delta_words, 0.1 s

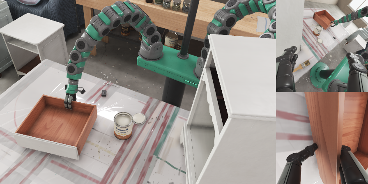R -355 1128 979, -15 85 -51, -24 -53 -82, 7, tips 0 -19 146, 12 4 145, -12 6 145. L 453 767 960, -78 62 -4, -33 -36 87, 126, tips 0 75 145, 12 -74 147, -12 -74 147. Camera 1192, 4 71 71, 100 -5 0

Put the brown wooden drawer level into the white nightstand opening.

R right 8 up 5 near 6 tipnear 3 cw 10 close 7t500533483i500486494m500485493 L right 0
